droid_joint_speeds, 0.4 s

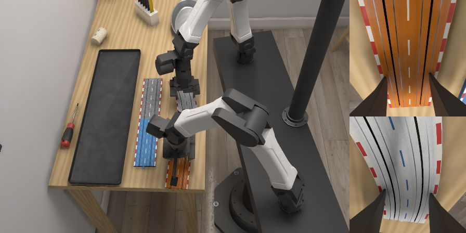R joints 17 10 136 25 70 -67, 311 -203 20, 2 36 -93, -100 8 0, 58. L joints 35 30 107 33 71 -64, 367 68 20, -5 -35 -93, 98 -17 1, 56. Camera 372 696 1180, -1 -57 -82, -99 12 -8

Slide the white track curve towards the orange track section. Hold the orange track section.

[0.25, 0.13, -0.17, -0.08, 0.06, 0.33, 0.23, 0.00, 0.00, 0.01, -0.01, 0.00, 0.00, 0.25]
